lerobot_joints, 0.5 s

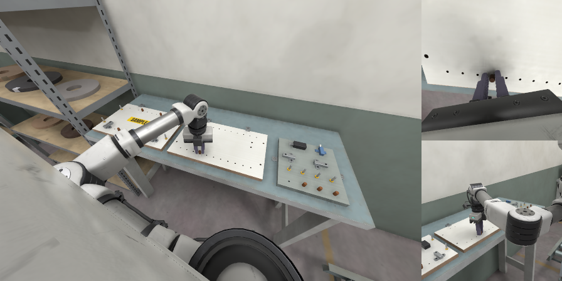R joints -98 94 84 117 83 94 132, 576 272 14, 0 0 -100, 48 -88 1, 16. Torso joints 578. Base. Head 28 46. Camera 241 38 493, 61 33 -72, 47 -88 0
{"j1.pos": -98.0, "j2.pos": 93.9, "j3.pos": 83.6, "j4.pos": 117.1, "j5.pos": 83.5, "j6.pos": 93.7, "j7.pos": 131.6, "grip.pos": 14, "t1.pos": 578.5, "forward.pos": 0.0, "left.pos": 0.0, "turn_left.pos": 0.0, "pan.pos": 28.2, "tilt.pos": 45.7}

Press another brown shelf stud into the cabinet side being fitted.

{"j1.pos": -97.7, "j2.pos": 95.0, "j3.pos": 81.9, "j4.pos": 116.7, "j5.pos": 81.5, "j6.pos": 94.8, "j7.pos": 131.4, "grip.pos": 23, "t1.pos": 578.6, "forward.pos": 0.1, "left.pos": 0.0, "turn_left.pos": 0.0, "pan.pos": 28.2, "tilt.pos": 45.7}
